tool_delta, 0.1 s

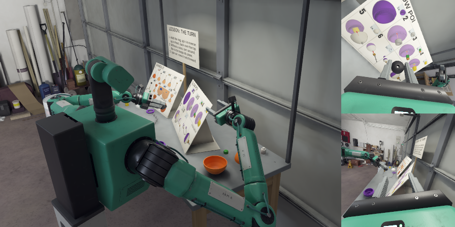R 163 572 1285, -47 -3 88, 85 -30 44, 56. L -90 671 1556, 93 36 2, 29 -73 -62, 34. Base. Camera 871, -3 42 91, 100 7 0

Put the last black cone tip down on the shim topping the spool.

R520483493502518492500 L483554516483499492492 B500500500
